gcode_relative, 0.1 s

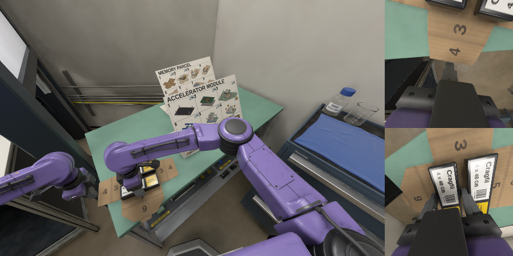R 398 131 883, 0 0 -100, 99 16 0, 59. L 412 316 867, 0 0 -100, -99 -17 0, 0. Camera 129 -19 1425, 69 -17 -70, -24 -97 0

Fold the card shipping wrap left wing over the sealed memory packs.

T1 G91 G1 X-0.9 Y-0.2 Z1.8 A0.6 B-3.8 C0.0 S66.3
